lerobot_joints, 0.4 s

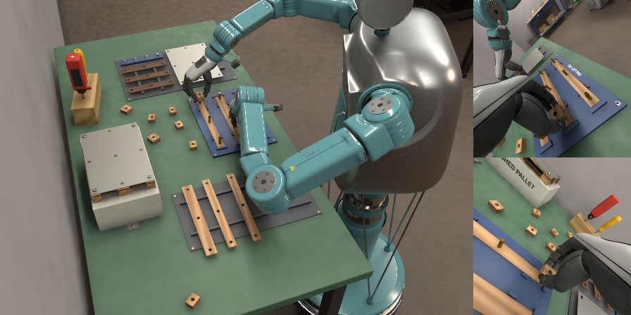R joints 84 44 -85 98 57 -55 38, 576 -166 47, 0 -1 -100, 92 40 0, 17, tips 15 29 125, 21 60 126, 4 62 125. L joints 68 27 -73 114 56 -67 17, 421 -12 47, 0 -1 -100, -43 90 -1, 24, tips 15 -26 124, 21 -65 125, 4 -66 125. Torso joints 289. Base. Camera 315 1086 1016, 8 -71 -70, -99 -11 0
{"right_j1.pos": 83.6, "right_j2.pos": 43.9, "right_j3.pos": -85.2, "right_j4.pos": 98.1, "right_j5.pos": 57.0, "right_j6.pos": -55.4, "right_j7.pos": 37.8, "right_grip.pos": 18, "right_thumb_x.pos": 15.1, "right_thumb_y.pos": 28.9, "right_thumb_z.pos": 124.6, "right_index_x.pos": 21.5, "right_index_y.pos": 60.4, "right_index_z.pos": 125.7, "right_middle_x.pos": 4.0, "right_middle_y.pos": 62.0, "right_middle_z.pos": 124.9, "left_j1.pos": 68.1, "left_j2.pos": 27.4, "left_j3.pos": -72.5, "left_j4.pos": 114.4, "left_j5.pos": 56.4, "left_j6.pos": -66.9, "left_j7.pos": 17.0, "left_grip.pos": 25, "left_thumb_x.pos": 15.4, "left_thumb_y.pos": -26.3, "left_thumb_z.pos": 124.1, "left_index_x.pos": 21.4, "left_index_y.pos": -65.3, "left_index_z.pos": 125.1, "left_middle_x.pos": 4.2, "left_middle_y.pos": -66.0, "left_middle_z.pos": 124.9, "t1.pos": 289.0, "forward.pos": 0.0, "left.pos": 0.0, "turn_left.pos": 0.0}

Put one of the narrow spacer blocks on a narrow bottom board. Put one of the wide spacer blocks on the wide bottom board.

{"right_j1.pos": 81.4, "right_j2.pos": 43.4, "right_j3.pos": -85.7, "right_j4.pos": 96.8, "right_j5.pos": 55.0, "right_j6.pos": -53.5, "right_j7.pos": 38.2, "right_grip.pos": 3, "right_thumb_x.pos": 16.6, "right_thumb_y.pos": 43.1, "right_thumb_z.pos": 120.7, "right_index_x.pos": 20.2, "right_index_y.pos": 50.7, "right_index_z.pos": 122.8, "right_middle_x.pos": 4.7, "right_middle_y.pos": 58.4, "right_middle_z.pos": 123.3, "left_j1.pos": 66.1, "left_j2.pos": 27.5, "left_j3.pos": -73.6, "left_j4.pos": 113.2, "left_j5.pos": 54.3, "left_j6.pos": -64.9, "left_j7.pos": 16.1, "left_grip.pos": 10, "left_thumb_x.pos": 16.3, "left_thumb_y.pos": -38.4, "left_thumb_z.pos": 121.3, "left_index_x.pos": 21.1, "left_index_y.pos": -57.7, "left_index_z.pos": 123.2, "left_middle_x.pos": 4.3, "left_middle_y.pos": -61.7, "left_middle_z.pos": 123.6, "t1.pos": 289.0, "forward.pos": 0.0, "left.pos": 0.0, "turn_left.pos": 0.0}
